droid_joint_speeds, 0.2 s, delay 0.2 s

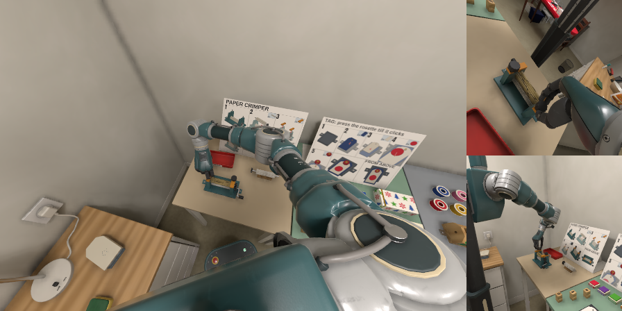R joints 59 11 -82 54 92 -98 -131, 478 -14 105, 0 0 -100, -99 11 0, 20, tips 16 28 124, 23 63 125, 5 63 125, -10 43 56, -22 42 51. Torso joints 871. Base. Head -17 57. Camera 123 -23 779, 51 -15 -84, -29 -96 0

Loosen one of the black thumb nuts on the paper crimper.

[0.06, -0.10, -0.23, 0.12, -0.30, -0.14, -0.71, 0.94, -0.003, -0.060, 0.019, 0.005, 0.022, 0.005, -0.001, 0.020, 0.007, 0.000, 0.000, 0.000, 0.000, 0.000, 0.000, 0.000, 0.000, 0.000, 0.00, 0.00, 0.00]
